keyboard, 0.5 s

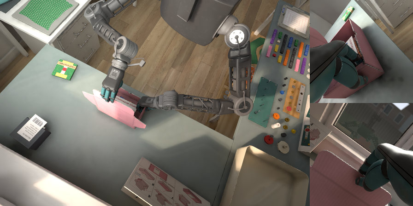R -86 753 287, -17 88 -44, -32 -47 -82, 0, tips 16 39 123, 20 52 125, 4 51 124, -13 50 122. L 70 987 328, -9 98 -20, 91 0 -41, 4, tips 16 -36 124, 25 -54 125, 5 -56 125, -13 -57 121. Base. Camera 1814, 12 93 34, 99 -13 0

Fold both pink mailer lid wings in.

R> a1 f20 w1 k18 e1 j8 middle 0 1 0 L> x4 thumb 0 0 -1 middle 0 1 -1
